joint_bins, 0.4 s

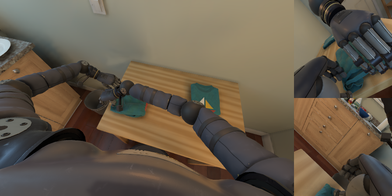R joints 49 -14 -85 64 71 -42 -32, 353 309 823, -4 19 -98, -14 97 19, 33, tips 15 23 125, 21 71 125, 4 71 126, -12 71 122, -28 73 109. L joints 46 60 -71 72 135 -66 -106, 466 310 819, 0 -29 -96, 0 96 -29, 32, tips 15 -23 124, 21 -71 125, 4 -70 125, -12 -71 121, -28 -73 109. Torso joints 736. Camera 115 15 1430, 48 11 -87, 22 -98 0

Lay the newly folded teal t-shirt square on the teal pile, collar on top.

132 129 123 125 156 142 107 87 128 128 128 128 128 128 128 128 128 128 128 128 128 128 128 133 132 126 133 120 129 136 86 128 128 128 128 128 128 128 128 128 128 128 128 128 128 128 128
